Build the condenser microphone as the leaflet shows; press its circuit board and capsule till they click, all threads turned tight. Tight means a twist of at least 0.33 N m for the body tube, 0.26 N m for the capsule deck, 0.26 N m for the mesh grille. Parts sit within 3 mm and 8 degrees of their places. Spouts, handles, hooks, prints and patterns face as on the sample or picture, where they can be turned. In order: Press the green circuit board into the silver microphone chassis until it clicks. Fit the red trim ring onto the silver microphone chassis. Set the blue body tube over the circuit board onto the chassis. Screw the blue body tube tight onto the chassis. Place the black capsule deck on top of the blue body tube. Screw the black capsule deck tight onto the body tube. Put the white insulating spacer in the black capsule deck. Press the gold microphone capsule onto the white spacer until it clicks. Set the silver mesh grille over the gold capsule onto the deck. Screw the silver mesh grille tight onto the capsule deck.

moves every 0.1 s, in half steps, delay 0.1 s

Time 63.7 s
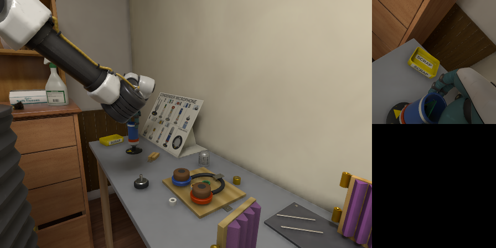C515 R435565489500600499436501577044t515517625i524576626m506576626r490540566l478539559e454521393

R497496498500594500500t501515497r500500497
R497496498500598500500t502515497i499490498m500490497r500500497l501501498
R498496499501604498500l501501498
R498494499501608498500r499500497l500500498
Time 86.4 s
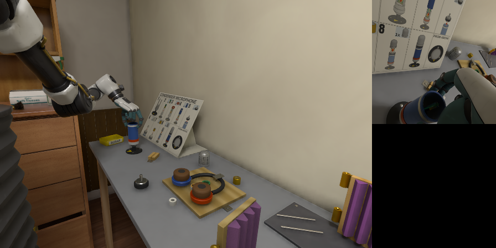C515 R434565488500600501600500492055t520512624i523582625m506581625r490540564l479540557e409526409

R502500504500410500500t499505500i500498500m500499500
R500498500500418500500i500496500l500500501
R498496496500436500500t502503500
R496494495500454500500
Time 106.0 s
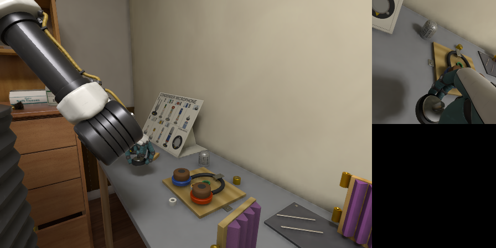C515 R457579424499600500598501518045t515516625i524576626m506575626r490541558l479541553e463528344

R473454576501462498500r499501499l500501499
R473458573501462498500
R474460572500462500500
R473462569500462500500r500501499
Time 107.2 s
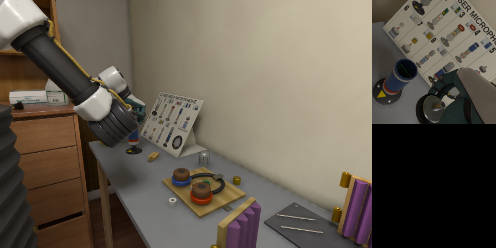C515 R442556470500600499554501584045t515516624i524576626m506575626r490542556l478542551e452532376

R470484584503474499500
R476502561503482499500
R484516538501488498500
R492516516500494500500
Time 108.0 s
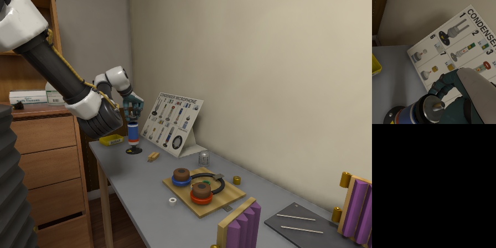C515 R435556489500600500534500594045t515516624i524576626m506575626r490542556l478542551e439533390

hold
R501494496
hold
R501494496
hold
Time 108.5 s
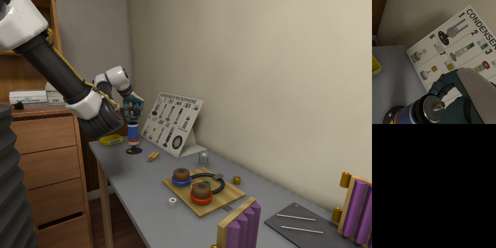C515 R435555488500600500535500594045t515516624i524576626m506575626r490542556l478542551e439533390

hold
hold
R498506499
R499516502
R498520499
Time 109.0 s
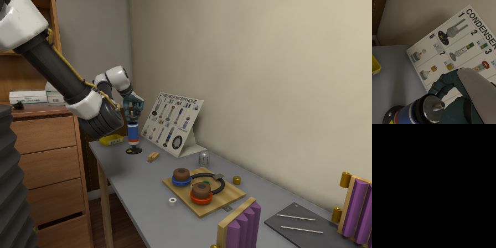C515 R435556488500600500535500594045t515516624i524576626m506575626r490542556l478542551e439533390

R498514499
R498508499
hold
hold
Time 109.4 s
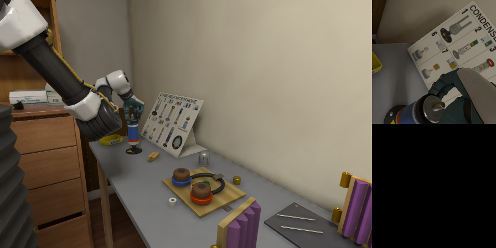C515 R435559489500600500535500594045t515515624i524575626m506575626r490542556l478542551e438534389

R498500499500504500500
R498500499500510500500
R499500497500524500500
R499500497500542500500
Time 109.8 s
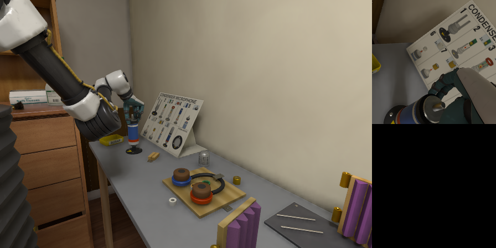C515 R435559489500600500536500593045t514515624i524575626m506575626r490542556l478542551e437534389

R499500497500566500500
R499500497500586500500
R498500496500600500500
R498500496498608499500
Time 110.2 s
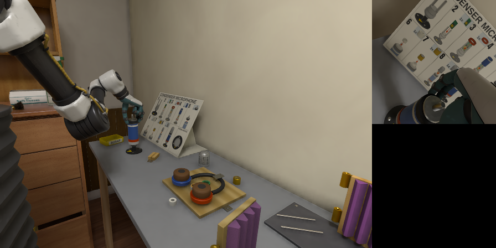C515 R435560489499600501571500570045t514515624i524575626m506575626r490542556l478542551e426535394

R497500498498610499500
R498498496498608499500
R498498496500602500500
R498498496500590500500
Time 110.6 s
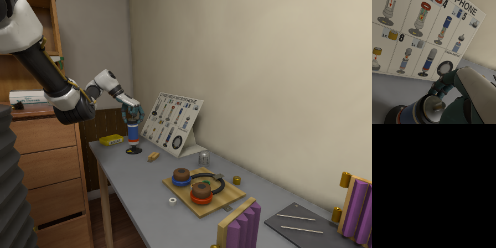C515 R435560489500600501600500503045t513515624i524575626m506575626r490542556l478542551e412527408

R498498496498568499500
R498498496498550499500t503516498i500493498r500501499
R498498496500528500500
hold
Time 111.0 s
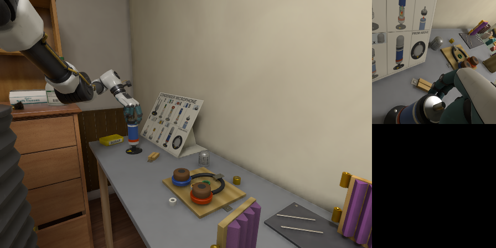C515 R435560489501600500589499454045t513516624i524575626m506575626r490542556l478542551e407514420

hold
hold
R498498499500496500500t501508499i499496499m500496499
R498498499500488500500t499500500i500499500m500499500
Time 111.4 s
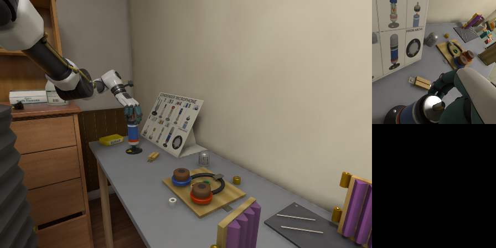C515 R435560488500600500586500449045t514516624i525575625m506575626r490543556l478542551e406512421

R497498498500472500500t500498500i500502500m500502500
R497498498500454500500t500496500i500504500m500504500
R498496499500432500500
R498496499500412500500t500498500
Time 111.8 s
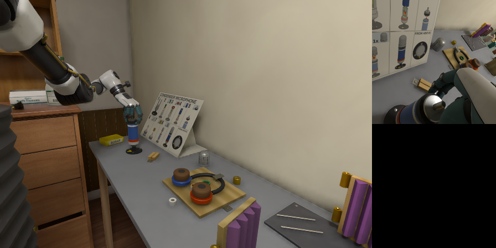C515 R435560489500600500594500465050t514513624i525578625m506578626r490543556l478542551e407517417

R499496497500400500500m500502500r500500501
R501496496500394500500i500501500r500499502l500499504
R501494496500390500500t501501500r500498506l500499503
R499496497500388500500i499501500r500499504l501498506
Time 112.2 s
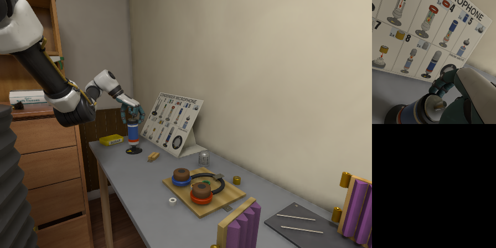C515 R435560489500600500598500521054t514511624i524580625m506581626r490543556l478542551e415531403

R498496499502388501500r500497504l501499504
R498496499502388501500r500498504l501499504
R498496499500388500500l500500502
R498496499499392502500
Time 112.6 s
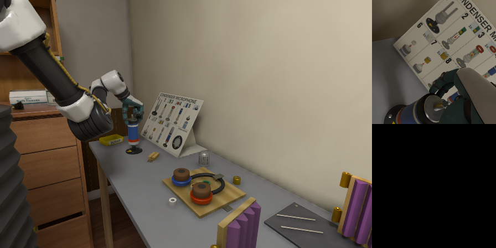C515 R435560489500600500546500589054t515512624i524581625m506581626r490539563l479539558e434535390

R498496499499396502500r500501501l500500501
R499496497499398502500r500501501
R499496497501400503500r500501501
R500496500501404503500r500500501
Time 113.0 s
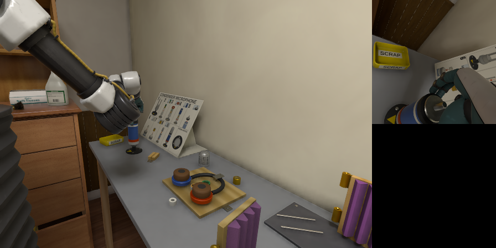C515 R435560488501600500482501598054t515512624i523581625m506581626r490540565l478539559e453526388

R500496500499410502500r500500501
R500494500499412502500
R500494500499420502500
R498496499499436502500
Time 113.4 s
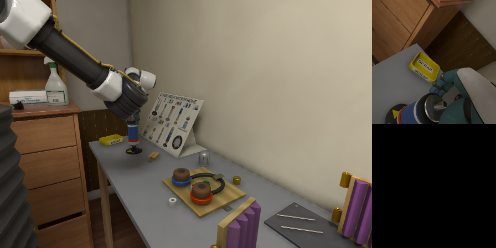C515 R435560488501600500420501560054t515512624i523581625m506581626r490540566l479539560e455518397

R497496498500458500500
R498494496500480500500
hold
hold
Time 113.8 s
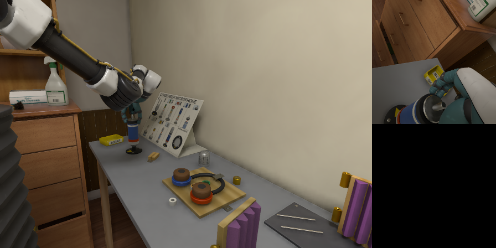C515 R435560489500600500405500531054t515512624i523581625m506581626r490540566l479539560e449515405

hold
R498498499501504498500t500505500i500495500m500495499
R498498499501510498500
R499498497500526500500t500505500m500495500
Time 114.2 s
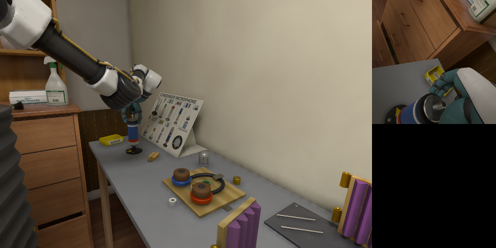C515 R435560489500600500405500532052t515513624i523580625m506580625r490540566l479539560e449515405

R499496497500544500500t500499500i500496500m500496500
R501496496500566500500t501502500i500499500m500499500
R499496497501582498500t502509499i500497500m500497499r500501498l500500498
R498496496503590499500t502515498i499495499m500495498r500500497l501500497
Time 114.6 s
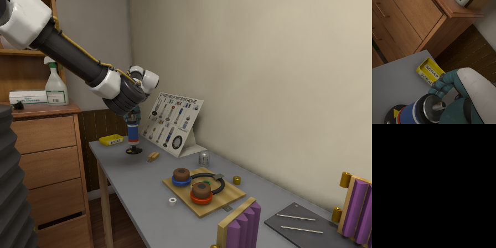C515 R435560489500600499414501552048t514514624i524576625m506576625r490540566l479539560e454518398

R498496496502592501500t502514498i499493499m500493498
R497496498502596501500t501515498i499492499m500492498r500500497l501501497
R496496499500602500500t502514498i499491499r500500497
R497496498500606500500r500500497l500500498
